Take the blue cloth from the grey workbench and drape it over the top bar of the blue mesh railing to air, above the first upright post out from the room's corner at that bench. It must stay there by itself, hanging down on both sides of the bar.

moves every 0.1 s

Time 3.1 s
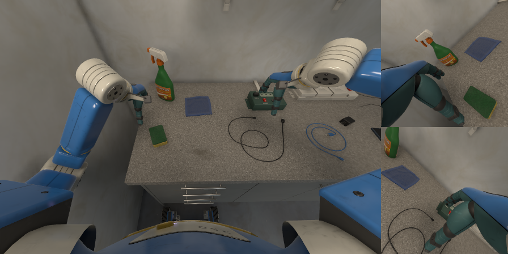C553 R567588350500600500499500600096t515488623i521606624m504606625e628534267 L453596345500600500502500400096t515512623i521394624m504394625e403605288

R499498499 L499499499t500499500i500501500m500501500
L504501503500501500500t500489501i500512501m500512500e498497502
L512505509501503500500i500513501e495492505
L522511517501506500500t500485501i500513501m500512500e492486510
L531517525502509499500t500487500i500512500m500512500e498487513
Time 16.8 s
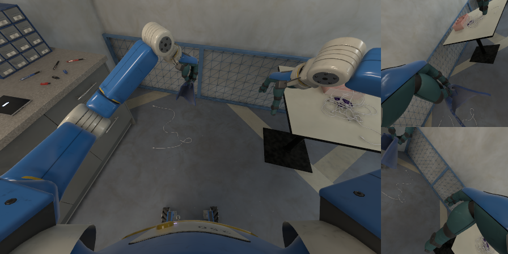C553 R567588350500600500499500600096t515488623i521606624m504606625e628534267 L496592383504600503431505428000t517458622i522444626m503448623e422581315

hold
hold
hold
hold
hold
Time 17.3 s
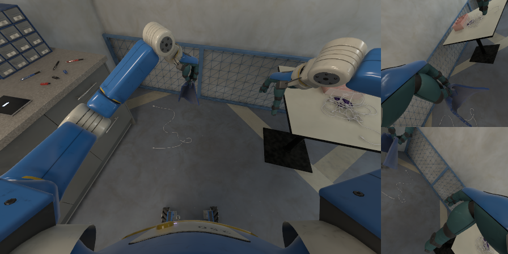C553 R567588350500600500499500600096t515488623i521606624m504606625e628534266 L497592383503600503431505428000t517458622i522444626m503448623e422580315

hold
hold
hold
hold
hold
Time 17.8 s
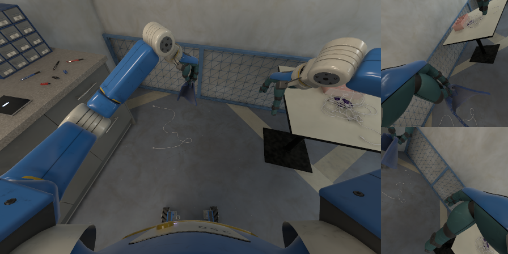C553 R567588350500600500499500600096t515488623i521606624m504606625e628534267 L497592383503600503431505428000t517458622i522444626m503448623e422581315

hold
hold
hold
hold
hold
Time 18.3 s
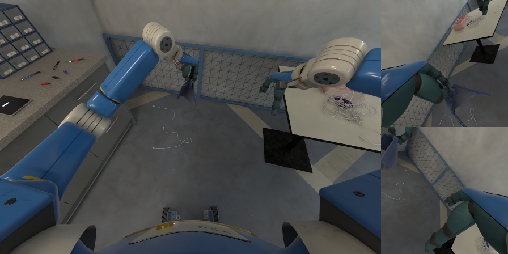C553 R567588350500600500499500600096t515488623i521606624m504606625e628534267 L497592383503600503431505428000t517458622i522444626m503448623e422581315

hold
hold
hold
B502499500
B506499499
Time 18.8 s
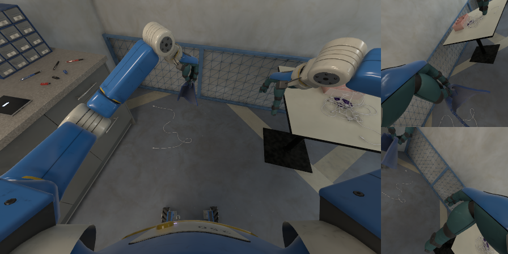C553 R567588350500600500499500600096t515488623i521606624m504606625e628534267 L497592383503600503431505428000t517458622i522444626m503448623e422581315

B511498498
B516498498
B520497497
B525497497
B529496496
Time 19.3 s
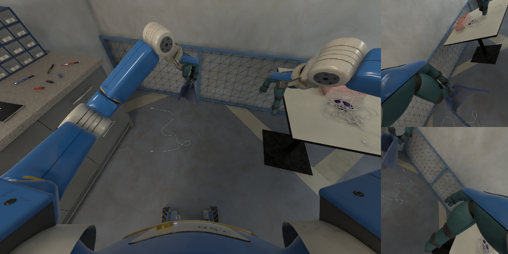C553 R567588350500600500499500600096t515488623i521606624m504606625e628534266 L497592383503600503431505428000t517458622i522444626m503448623e422581314

B533495496
B536494495
B540494494
B544493494
B548493494
